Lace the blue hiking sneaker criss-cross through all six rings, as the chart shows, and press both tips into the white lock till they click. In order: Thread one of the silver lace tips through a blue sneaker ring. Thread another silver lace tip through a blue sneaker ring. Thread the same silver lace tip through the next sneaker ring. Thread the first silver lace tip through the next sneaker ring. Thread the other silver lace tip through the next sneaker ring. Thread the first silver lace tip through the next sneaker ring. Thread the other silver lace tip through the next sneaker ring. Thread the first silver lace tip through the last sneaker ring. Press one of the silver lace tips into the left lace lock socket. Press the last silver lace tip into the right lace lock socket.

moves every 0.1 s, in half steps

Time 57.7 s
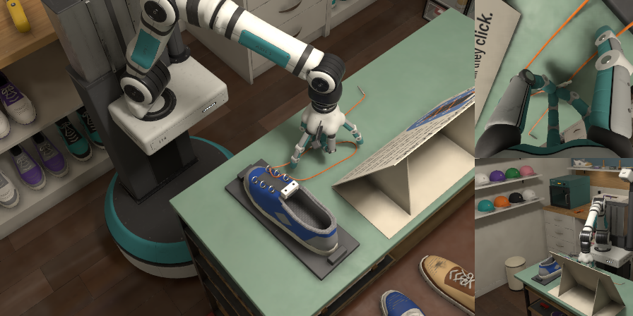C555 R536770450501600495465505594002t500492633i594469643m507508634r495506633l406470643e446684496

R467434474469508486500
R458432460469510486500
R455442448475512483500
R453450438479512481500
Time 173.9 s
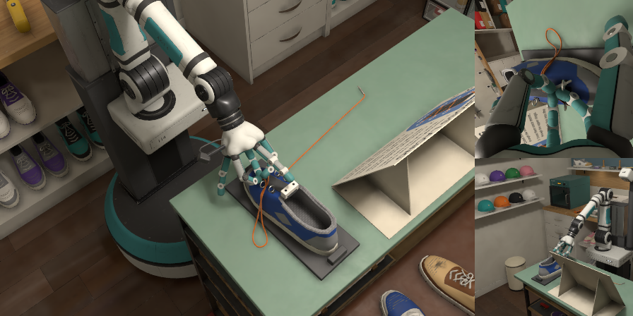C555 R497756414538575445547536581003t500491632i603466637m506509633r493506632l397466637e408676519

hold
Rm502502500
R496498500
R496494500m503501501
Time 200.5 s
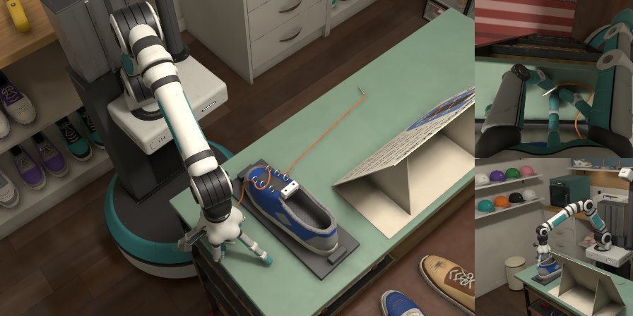C555 R473779386500600501519499598018t500483633i609465633m510514632r490514632l387464629e432686474

R498508500
hold
hold
Rt500502500m499499500r501499500
R498500502500498500500t500505500m497496500r503496500
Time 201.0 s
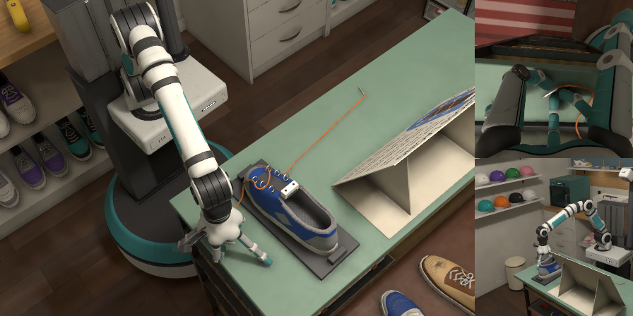C555 R473780386500600500519500598017t500483632i609465633m510514632r490514632l387464629e432686473

hold
Rt500505500m497496500r503496500
Rt500505500m497496500r503496500
Rt500505500m497496500r503496500
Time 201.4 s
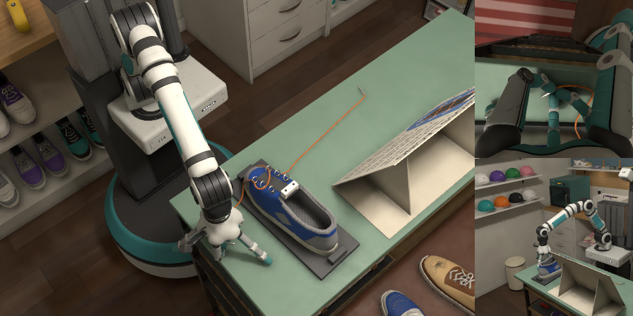C555 R473780386500600500518500598006t500490632i609465633m507509633r493509633l387464629e432686473

Rt500505500m497496500r503496500
Rt500501499m499499499r501499499
Rt500504497i502499498m497497497r503497497l502500502
Rt500505496i499500501m496496496r504496496l505501505
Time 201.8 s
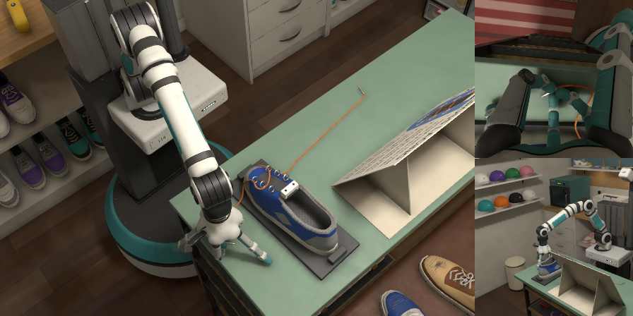C555 R473779386500600500518500598004t500491633i609465633m507508633r493509633l388464630e432686473

Ri496501503l507502506
Ri496501503l507502506
Ri496501503l505502504
Ri495502504
Ri494502504l504501503
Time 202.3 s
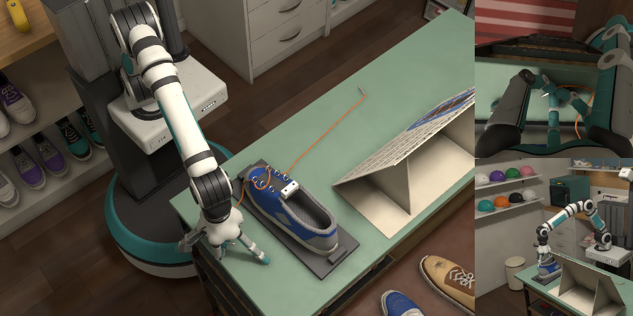C555 R473779386500600500518500598004t500492633i604466637m507508633r494509634l394466635e432686474

hold
R498496502
R498490502i497501502
R498480502
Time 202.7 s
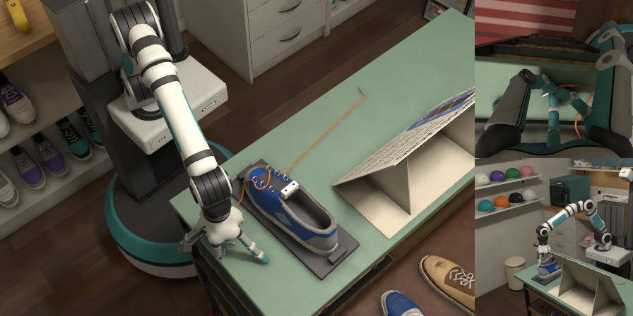C555 R473778386500600500518500598004t500492633i598468641m507508634r494509634l397466638e432686474

R498472500
R498474500
R498482500
hold
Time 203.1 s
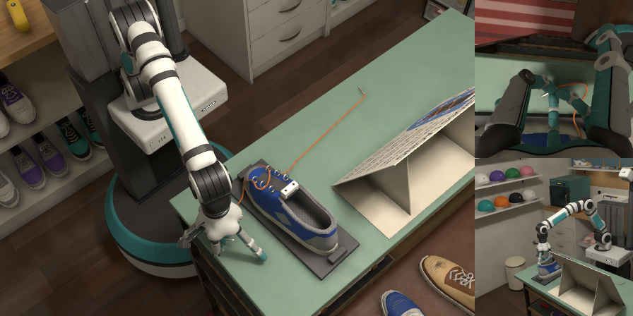C555 R473774386500600500518500598004t500492633i596469642m507508634r494509634l400467640e431685475

hold
hold
R496486504496514498500
R490472507494530494500
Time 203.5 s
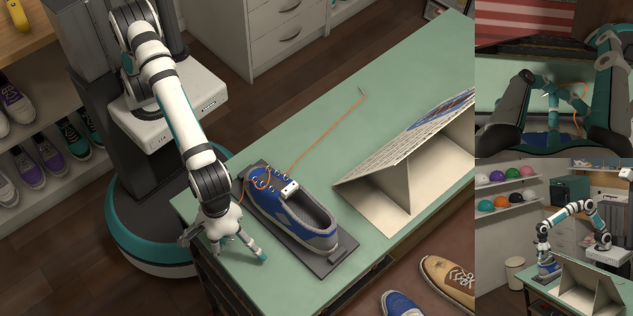C555 R473773386500600500519500598004t500492633i596469642m507508634r494509634l400467640e431685476

R484452509489550491500
R480436509485568487500
R479426511485578483500
R477426513487580479500
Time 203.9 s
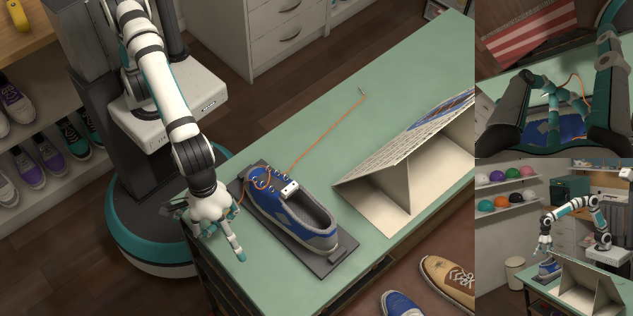C555 R470760387507599488565505576004t500492633i596469642m507508634r494509634l400467640e425680487

R474424509487580477500
R474422505489580475500
R472418501489580473500
R468416496488582471500
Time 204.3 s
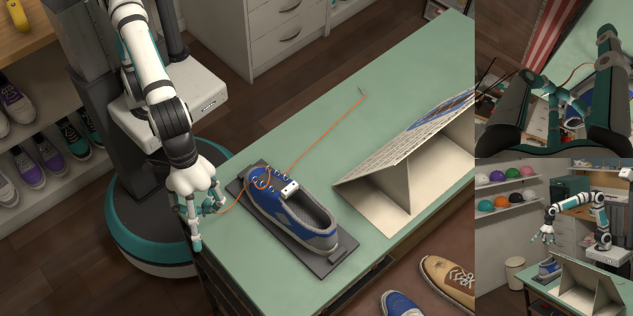C555 R464743388514595471597493524004t500492633i596469642m507508634r494509634l400467640e419676501

R464414492490580468500
R463412488490576466500
R463418484490568468500
R463428482493554474500
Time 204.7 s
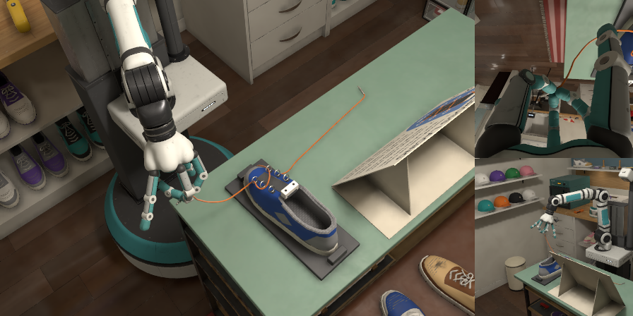C555 R458726386515589457592472474004t500492633i596469642m507508634r494509634l400467640e415675509

R463444478495536482500
R465456474495520490500
R462462472496514494500
R462462470496512494500
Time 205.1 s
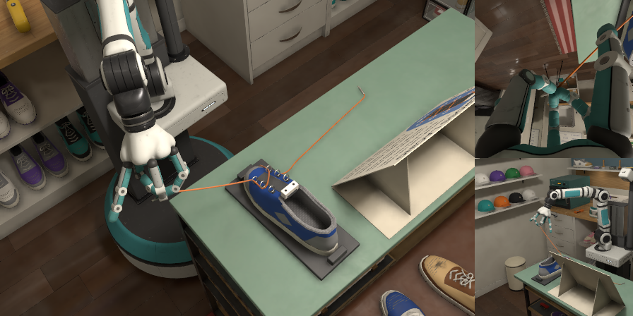C555 R449713379514585450578459453004t500492633i596469642m507508634r494509634l400467640e415675508

R460460470496510494500
R460460470496510496500
R460460470496512496500
R460460470496512494500
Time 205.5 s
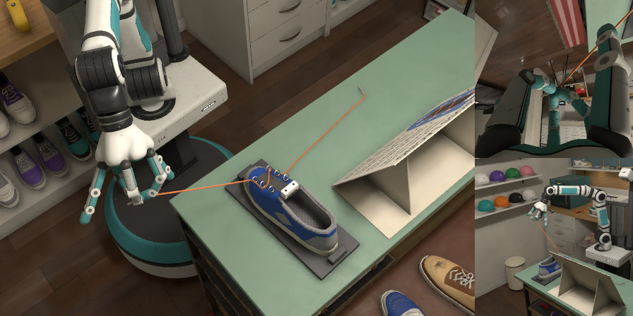C555 R441705373513584447573455449004t500492633i596469642m507508634r494509634l400467640e416676504

R460460470496510494500
R462460470496510496500
R462462470496510496500
R464464472496510494500
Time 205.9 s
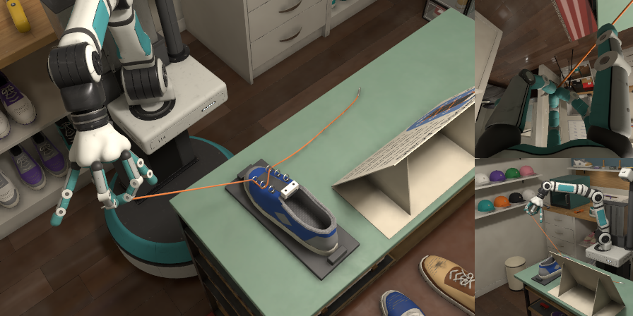C555 R432695366512581443566451444004t500492633i596469642m507508634r494509634l400467640e415677497

R471472479496508496500
R481482489496506498500
R492492496
hold
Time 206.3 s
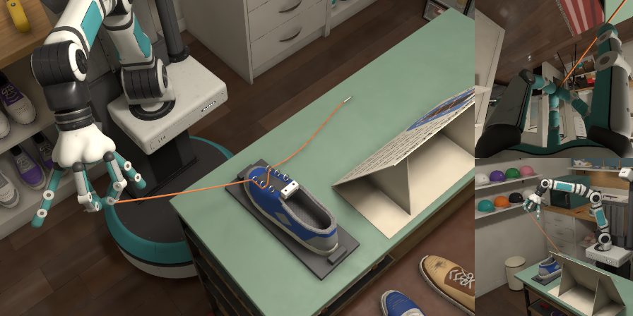C555 R428691362511580441563448442004t500492633i596469642m507508634r494509634l400467640e415677494

R498498500
hold
hold
R500498502
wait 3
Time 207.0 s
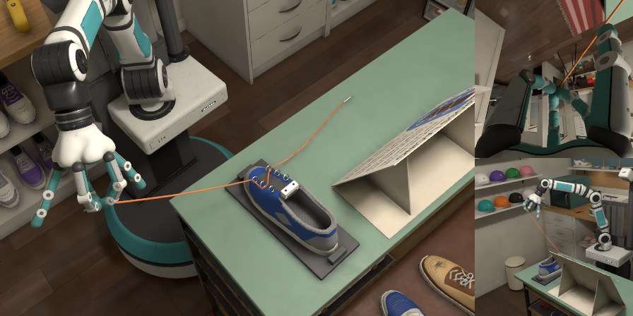C555 R428691362511580441563448442004t500492633i596469642m507508634r494509634l399467640e415677494

R514498509500498496500
R533500516500496494500
R560502529500492492500
R582504538499488490500
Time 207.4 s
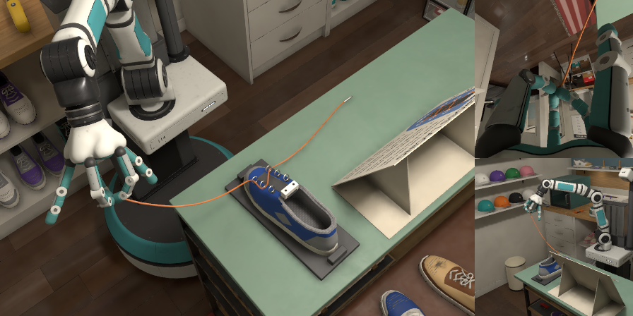C555 R433692364515579441562446443004t500492633i596469642m507508634r494509634l399467639e416677498

R590502541499486490500
R590504541499488488500
R592504541499488488500
R594504543499486488500
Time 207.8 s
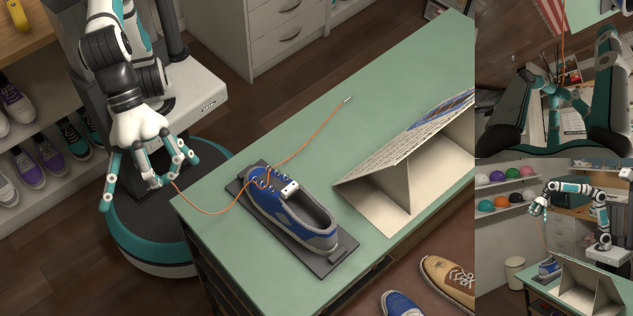C555 R456693374528577442563440450004t500492633i596469642m507508634r494509634l399467639e416676505

R592512535499486488500
R587522525499486490500
R579538508502486496500
R572552492504488498500
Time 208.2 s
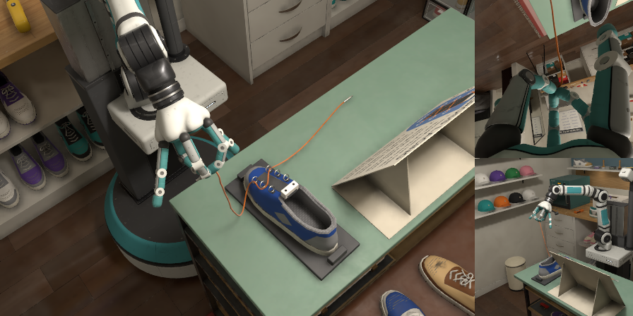C555 R477698380538575446564436457004t500492633i596469642m507508634r494509634l399467639e417676506

R565560483504490500500
R559562481504492500500
R553562481506496498500
R543566480512506493500
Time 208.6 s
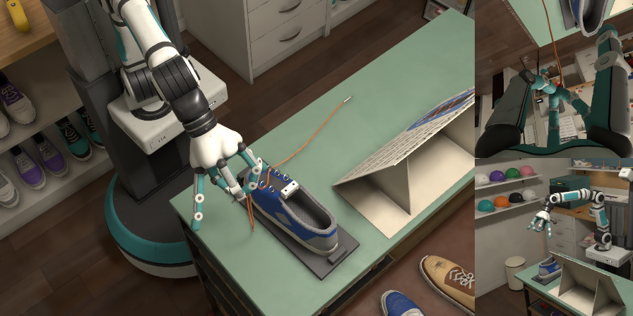C555 R489710376541577450566438458004t500492633i596469642m507508634r494509634l399467639e421677498

R523570475525528485500
R503572472537548480500
R491574472541562478500
R483576475543568478500
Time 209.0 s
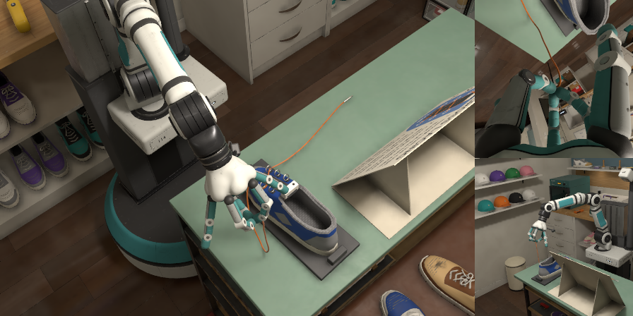C555 R493729370537583458538445426004t500492633i596469642m507508634r494509634l399467639e426679488

R476572491543568482500
R470566508539566488500
R465560524536562492500
R464558534536560496500
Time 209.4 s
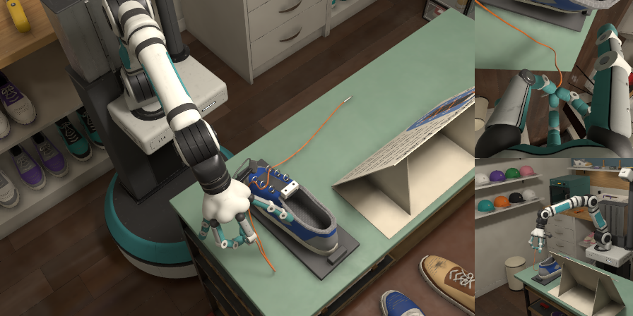C555 R487745371527591468489470405004t500492633i596469642m507508634r494509634l399467639e427681483

R462558540534562498500
R460562540532562500500
R458560542528554505500
R460558546526544509500
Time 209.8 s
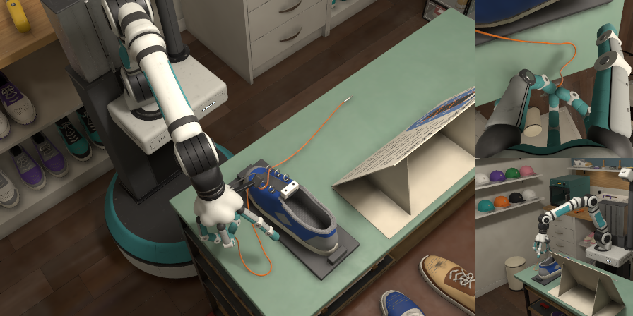C555 R478759380516597482447493415004t500492633i596469642m507508634r494509634l399467639e427681483

R460556548521530511500
R463556550519518513500
R464550548517512513500
R468546544513508511500
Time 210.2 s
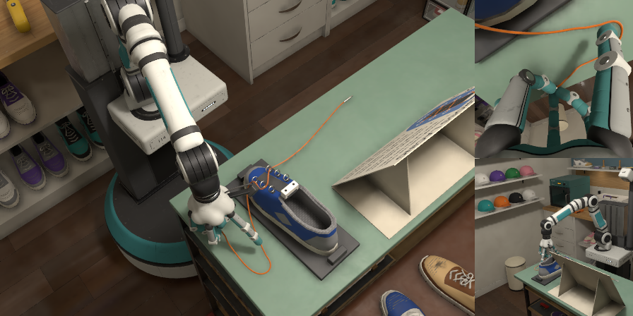C555 R470771391504600495434499425004t500492633i596469642m507508634r494509634l399467639e427681484

R474538535508506508500t500503498i501500499m497497497r503496497
R481530525506504504500i502499498l497499498
R487520515504502502500l496499497
R492510508
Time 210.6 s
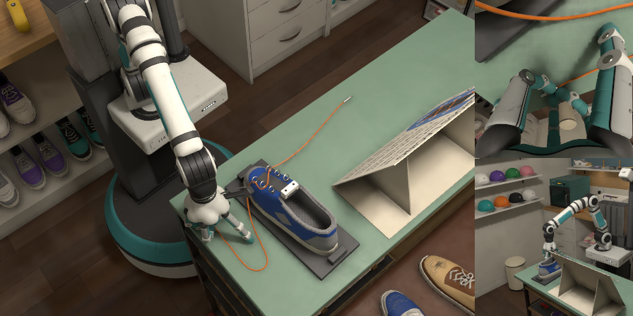C555 R466778397501600499431500427004t500492633i597469641m507508634r494509634l398467639e426680485

R496504504t500500499i504499498m498499498r501498498
Rt500496499i504498497m501502498r499502498l494498495
Rt500493500i508497494m503505499r497504499l495499496
Rt500493500i507497494l496499496
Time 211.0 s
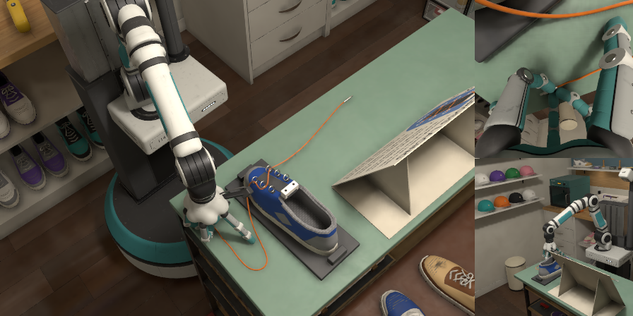C555 R465779398501600500431500428008t500488632i604466636m508509632r492510632l392465634e426680485

Ri510496491l495499496
Ri506498494
Ri504499497r500501500l496499496
Rl496498496
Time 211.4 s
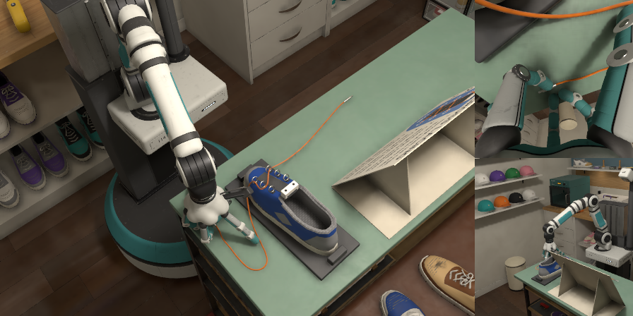C555 R465779397500600500431500427016t500484633i613463629m510513633r491512633l390465632e426680485

hold
hold
R498486500
R500468502500500498500t500502500m499499500r501499500l499500499
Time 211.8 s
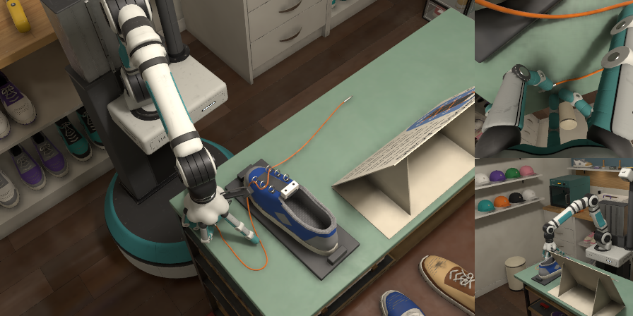C555 R465778397500600500431500427016t500484633i613463629m510513633r491513633l388463630e426680485

R504438508495500488500t500502499i499500501m499499499r501498499
R509414512491502478500t500503498i497501503m498497498r502497498l503501502
R515408519488502471500t500501500i500500499m499499500r500499500l498500498
R523416525484502463500t500500501i501500499l497499497
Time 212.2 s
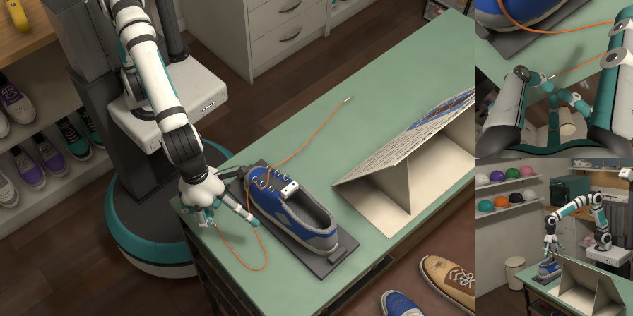C555 R468762400515599493431506428011t500486631i611464631m508511632r492511632l392465633e421677496

R534438536480504463500l496499496
R543460548478504467500i504499497l496499496
R553478557476504471500i503499497l496499496
R557490559477504473500i501499499l496499496
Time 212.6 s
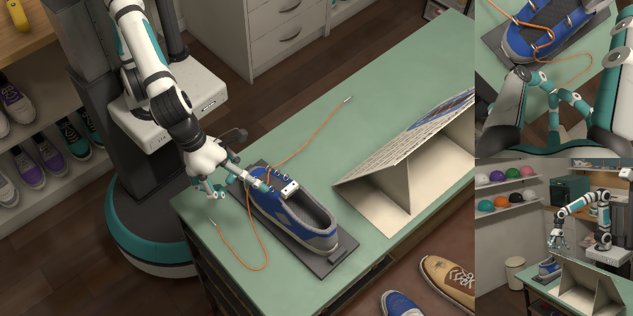C555 R479752409538589477431511428012t500486633i613464629m508511633r492511632l390465632e413675514

R544496546483504479500
R526498529489502487500l496498496
R511500513
R502500504498500498500l497499497
